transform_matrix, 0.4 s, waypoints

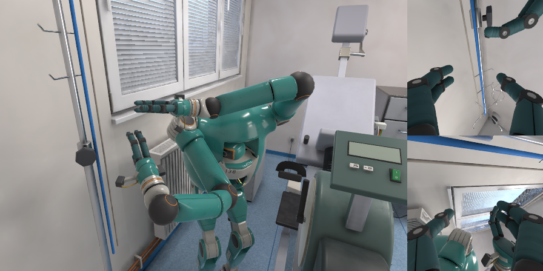R 259 -437 1146, -93 -19 33, 33 0 94, 78, tips 0 -48 145, 12 47 146, -12 47 146. L 231 -402 1261, 7 -99 10, 98 8 19, 79, tips 0 49 146, 12 -48 147, -12 -48 147. Camera 922 -459 1433, -87 32 -36, 34 94 1
right matrix: 0.177 0.334 -0.926 0.259 -0.982 0.001 -0.187 -0.437 -0.061 0.943 0.329 1.146; gripper: 0.078; thumb: 0.000 -0.048 0.145; index: 0.012 0.047 0.146; middle: -0.012 0.047 0.146
left matrix: 0.194 0.979 0.066 0.231 -0.086 0.084 -0.993 -0.402 -0.977 0.187 0.100 1.261; gripper: 0.079; thumb: 0.000 0.049 0.146; index: 0.012 -0.048 0.147; middle: -0.012 -0.048 0.147

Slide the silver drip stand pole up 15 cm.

right matrix: 0.322 0.599 -0.733 0.318 -0.932 0.065 -0.356 -0.480 -0.165 0.798 0.579 1.090; thumb: 0.000 -0.049 0.146
left matrix: 0.020 0.972 0.236 0.242 -0.088 0.237 -0.968 -0.491 -0.996 -0.002 0.091 1.200; gripper: 0.080
